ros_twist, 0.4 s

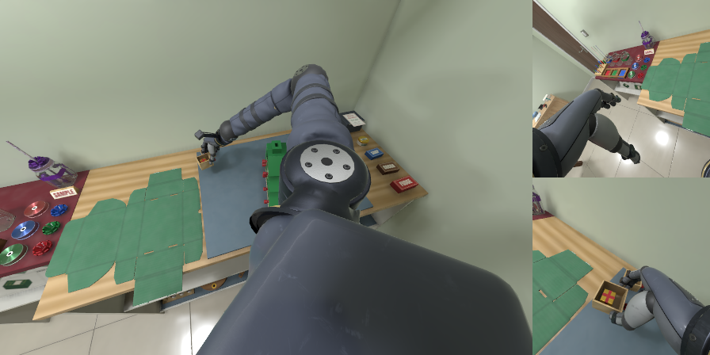R 543 -477 103, 19 33 -92, 84 -54 -2, 44, tips 15 18 124, 24 77 125, 6 77 125, -9 40 59, -21 40 53. L 460 180 396, 0 0 -100, -100 0 0, 96, tips 15 12 123, 21 -106 124, 4 -106 125, -13 -107 122, -28 -104 102. Base. Head -66 52. Camera 80 -68 683, 24 -56 -79, -92 -40 0

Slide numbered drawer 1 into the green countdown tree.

right_twist: {linear: {x: -0.074, y: 0.022, z: 0.111}, angular: {x: 0.08, y: -0.01, z: 0.52}}
right_gripper: {position: 0.029}
right_thumb: {thumb_x: -0.002, thumb_y: -0.010, thumb_z: 0.005}
right_index: {index_x: 0.001, index_y: 0.005, index_z: 0.003}
right_middle: {middle_x: 0.002, middle_y: 0.005, middle_z: 0.003}
right_ring: {ring_x: -0.002, ring_y: 0.004, ring_z: -0.005}
right_little: {little_x: -0.001, little_y: 0.003, little_z: -0.003}
left_twist: {linear: {x: 0.000, y: 0.000, z: 0.000}, angular: {x: 0.00, y: 0.00, z: 0.00}}
left_gripper: {position: 0.096}
left_thumb: {thumb_x: 0.000, thumb_y: 0.000, thumb_z: 0.000}
left_index: {index_x: 0.000, index_y: 0.000, index_z: 0.000}
left_middle: {middle_x: 0.000, middle_y: 0.000, middle_z: 0.000}
left_ring: {ring_x: 0.000, ring_y: 0.000, ring_z: 0.000}
left_little: {little_x: 0.000, little_y: 0.000, little_z: 0.000}
cmd_vel: {linear: {x: 0.000, y: 0.000}, angular: {z: 0.000}}
head: {pan: 0.00, tilt: 0.00}
